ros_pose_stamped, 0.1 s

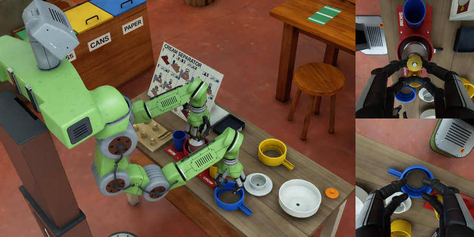R 454 -317 860, 0 0 -100, -39 92 0, 30, tips 19 -23 146, 18 23 147, -18 23 147, -18 -23 146. L 526 -74 912, -1 0 -100, 100 -3 -1, 24, tips 18 19 146, 18 -20 146, -18 -5 140, -18 5 140. Base. Camera -311 -1011 2174, 45 58 -68, 74 -66 -7
right_pose: {position: {x: 0.4536, y: -0.3169, z: 0.8600}, orientation: {x: -0.201, y: 0.980, z: 0.001, w: 0.000}}
right_gripper: {position: 0.0302}
right_thumb: {thumb_x: 0.0188, thumb_y: -0.0232, thumb_z: 0.1465}
right_index: {index_x: 0.0184, index_y: 0.0230, index_z: 0.1469}
right_middle: {middle_x: -0.0184, middle_y: 0.0226, middle_z: 0.1467}
right_ring: {ring_x: -0.0184, ring_y: -0.0227, ring_z: 0.1461}
left_pose: {position: {x: 0.5265, y: -0.0745, z: 0.9123}, orientation: {x: -0.717, y: -0.697, z: 0.003, w: 0.001}}
left_gripper: {position: 0.0238}
left_thumb: {thumb_x: 0.0184, thumb_y: 0.0194, thumb_z: 0.1459}
left_index: {index_x: 0.0184, index_y: -0.0205, index_z: 0.1460}
left_middle: {middle_x: -0.0184, middle_y: -0.0049, middle_z: 0.1403}
left_ring: {ring_x: -0.0184, ring_y: 0.0046, ring_z: 0.1404}
base: {forward: 0.0000, left: 0.0000, turn_left: 0.000}

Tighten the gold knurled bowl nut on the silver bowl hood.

right_pose: {position: {x: 0.4534, y: -0.3166, z: 0.8603}, orientation: {x: -0.201, y: 0.980, z: 0.001, w: 0.000}}
right_gripper: {position: 0.0297}
right_index: {index_x: 0.0184, index_y: 0.0229, index_z: 0.1470}
right_middle: {middle_x: -0.0184, middle_y: 0.0219, middle_z: 0.1459}
right_ring: {ring_x: -0.0184, ring_y: -0.0228, ring_z: 0.1461}
left_pose: {position: {x: 0.5226, y: -0.0735, z: 0.9124}, orientation: {x: -0.770, y: -0.638, z: 0.003, w: 0.002}}
left_gripper: {position: 0.0090}
left_thumb: {thumb_x: 0.0180, thumb_y: -0.0145, thumb_z: 0.1269}
left_index: {index_x: 0.0184, index_y: 0.0264, index_z: 0.1168}
left_middle: {middle_x: -0.0184, middle_y: 0.0232, middle_z: 0.1211}
left_ring: {ring_x: -0.0184, ring_y: -0.0232, ring_z: 0.1218}
base: {forward: -0.0001, left: 0.0001, turn_left: 0.000}
